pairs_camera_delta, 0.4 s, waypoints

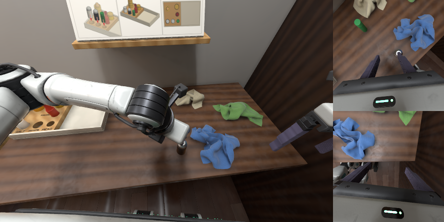R 401 109 366, 1 66 75, 100 3 -4, 128. L 19 89 442, 19 37 91, 85 40 -34, 66. Base. Head 3 49. Camera 1304, 0 -66 -75

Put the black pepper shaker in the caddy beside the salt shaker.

R: position x=+0 y=+0 z=+0 rotation rx=+0.0 ry=-0.1 rz=+0.0 | L: position x=+41 y=+24 z=+10 rotation rx=+0.0 ry=+1.0 rz=+0.4 | base forward=+0 left=+0 turn_left=+0.0 | head pan=-0.1 tilt=-0.1
